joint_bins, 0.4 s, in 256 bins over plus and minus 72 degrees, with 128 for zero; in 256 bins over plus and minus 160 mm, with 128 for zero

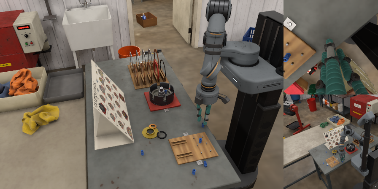R joints 28 -89 37 130 -5 16 58, 338 175 928, 0 -1 -100, -1 -100 1, 26. Torso joints 856. Base. Camera 771 960 1753, -13 -79 -60, -98 21 -6

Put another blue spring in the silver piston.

128 127 135 127 129 122 130 52 128 128 128 128
